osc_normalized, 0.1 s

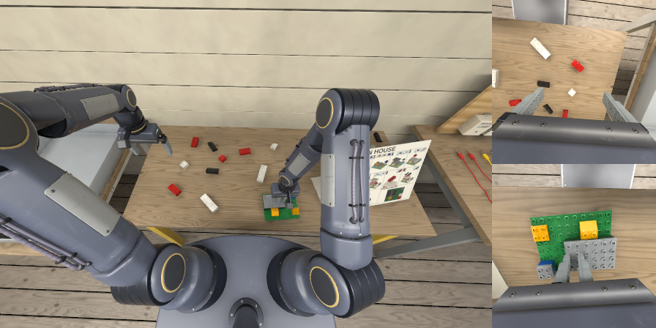R 375 -150 51, 0 0 -100, -10 100 0, 14. L 436 345 308, 0 0 -100, 0 100 0, 110. Base. Camera 42 3 835, 55 1 -83, 2 -100 0

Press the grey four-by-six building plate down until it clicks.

[0.000, 0.000, -0.016, 0.000, 0.000, 0.000, 0.75, 0.000, 0.000, 0.000, 0.000, 0.000, 0.000, -1.00, 0.000, 0.000, 0.000]
